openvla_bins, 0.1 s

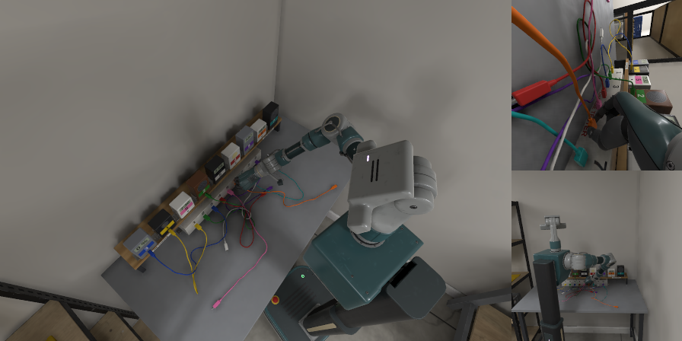R -82 66 1251, -56 9 82, -57 68 -46, 3, tips 18 36 123, 16 62 125, 7 45 63, -10 43 56, -22 41 51. Base. Camera 1119, 0 -55 -83

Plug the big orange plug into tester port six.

128 128 128 128 128 128 0 128 128 128 128 128 128 128 128 128 128 128 128 128 128 128 128 128 128
